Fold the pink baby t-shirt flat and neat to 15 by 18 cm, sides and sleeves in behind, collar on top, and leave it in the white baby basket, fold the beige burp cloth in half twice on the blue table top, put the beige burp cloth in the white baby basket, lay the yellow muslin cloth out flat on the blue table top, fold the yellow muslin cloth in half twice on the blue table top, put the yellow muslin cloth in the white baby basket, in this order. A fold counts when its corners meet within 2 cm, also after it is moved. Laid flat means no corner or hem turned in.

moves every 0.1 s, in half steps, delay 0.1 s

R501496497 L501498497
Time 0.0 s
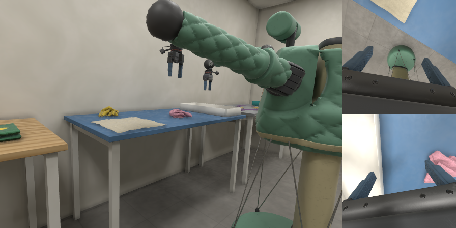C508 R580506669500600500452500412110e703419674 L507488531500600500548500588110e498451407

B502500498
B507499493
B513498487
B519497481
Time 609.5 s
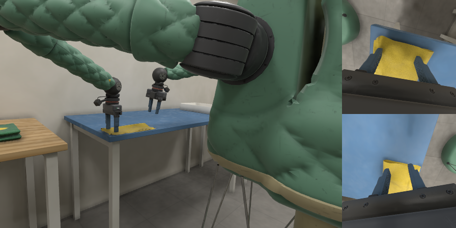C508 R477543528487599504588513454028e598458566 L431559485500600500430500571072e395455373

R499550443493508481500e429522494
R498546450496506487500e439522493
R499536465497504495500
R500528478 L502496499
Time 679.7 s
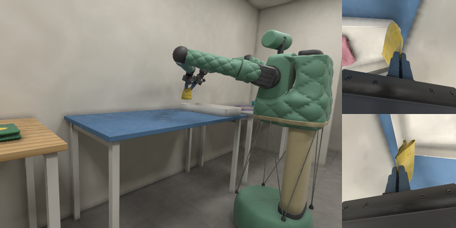C508 R554505756447584515562550440003e703424770 L539505741487582555438450561004e521447587

B506474500
B506477500
B506481501
B504486501
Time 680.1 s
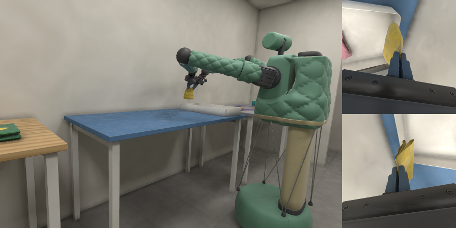C508 R559505766447584515562550440003e708424779 L545505751487582555438450560004e526447596

B503489500
B502493500
hold
hold
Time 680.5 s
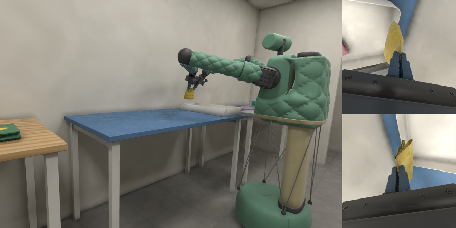C508 R561505769447584515562550440003e710424782 L546505753487582555438450560004e528447599

hold
hold
hold
hold
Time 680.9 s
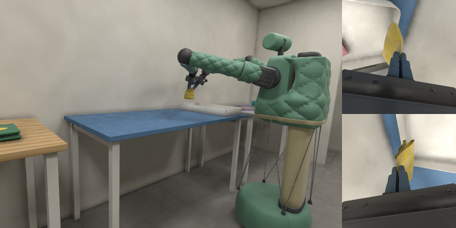C508 R560505768447584515562550440003e710424782 L546505753487582555438450560004e527447599

hold
hold
hold
hold
R505504502 L505504502
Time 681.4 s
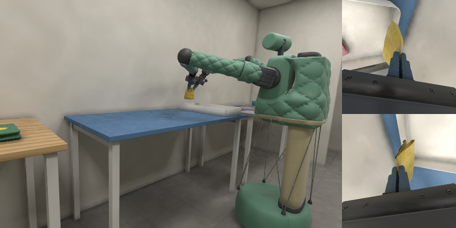C508 R560505768447584515562550440003e710424782 L546505753487582555438450560004e527447599

R508510507501500502500 L508510507501500502500
R513520514502502504500 L513520514503502501500
R518528518504502503500 L515526517504502503500
R518534520504502503500 L516532519504502503500
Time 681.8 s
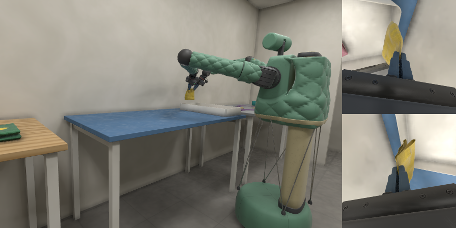C508 R562509771446583517561552440003e712426783 L548509755487581556439449560004e528450602

R518536520504502503500e495524509 L517534521504502503500
R515534517504502503500 L514536520504502505500
R510530515504502505500 L510534517504502505500
R505528515504502505500 L504528513504500505500
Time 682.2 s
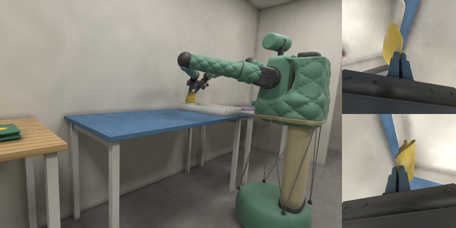C508 R565517775445581519559555440003e714430785 L550517760485579559442445560004e528454606

R500526513504500505500 L498526514504500505500e504518527
R494526516504500505500 L494524516504500505500e504520527
R491522518504500505500 L493520517506500504500
R491522518507500506500 L488522517506500504500
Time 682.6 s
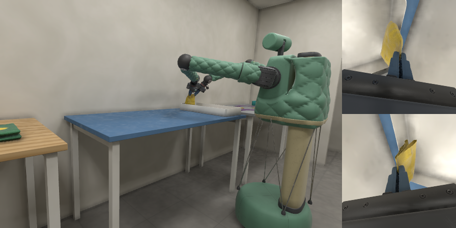C508 R564524779442578522557559442003e713434787 L550524764483577562444441558004e528457610

R492522515507500506500e475524503 L487522515504500505500
R494522510504500505500 L494522510504500505500
R497520504504500503500 L497520504504500505500
R501522497504500503500 L502522499
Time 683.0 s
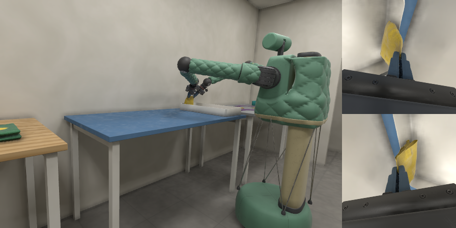C508 R562529783439575525555563444003e712438788 L547529767481574564446437556004e528461612

R504520494 L506520495504500503500
R507520492501500502500 L509522491
R510520489 L510520489
R515522484 L513520485
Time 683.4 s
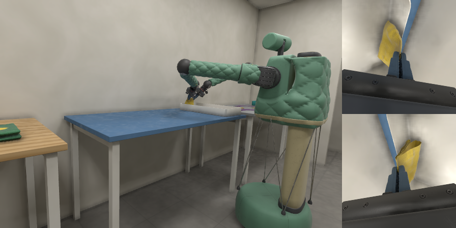C508 R563534782438574526554564445003e712442789 L549535766480573566447436555004e527465611

R518522482 L516522482e500516504
R519520480e492514502 L518522478
R518518478 L521518479
R516512482 L516512482
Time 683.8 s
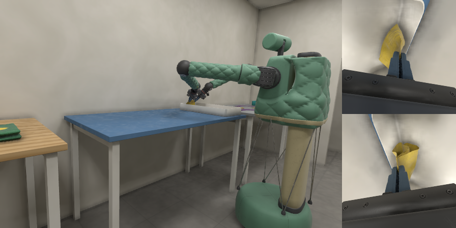C508 R567540778438574526554564445003e713444790 L552540763479573566447435555004e527467609

R511510486 L512508488
R507504492 L506502495
L503500496
hold
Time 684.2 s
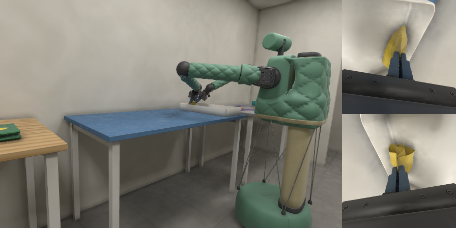C508 R569542776438574526554564445003e714446790 L554542761480573566447436555004e526468609

L501496497
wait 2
R504498494 L505498496
R506502490 L507502492
R512504488 L511504486
